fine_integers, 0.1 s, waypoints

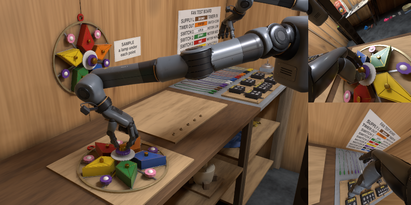R 604 53 343, 0 0 -100, 100 0 0, 96, tips 17 -13 122, 29 106 123, 6 107 125, -18 107 121. L 101 730 92, -1 1 -100, 30 95 1, 23, tips 17 -28 123, 25 -67 124, 6 -68 124, -14 -43 56. Base. Camera -774 895 586, 89 -28 -36, -30 -95 0
60447,5295,34329,-22209,-22214,4,9600,1685,-1270,12194,2906,10596,12350,560,10700,12461,-1797,10679,12108,10096,72972,9162,-4711,-30987,-134,2340,1676,-2761,12324,2538,-6732,12423,560,-6769,12427,-1354,-4258,5624,0,0,0

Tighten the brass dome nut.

60438,5350,34261,-22210,-22224,-1,9600,1682,-1267,12195,2905,10594,12350,560,10697,12462,-1797,10676,12109,9966,72895,9012,2044,-31307,-67,2876,1679,-2527,12328,2533,-6934,12430,560,-7015,12401,-1349,-4210,5820,14,19,8
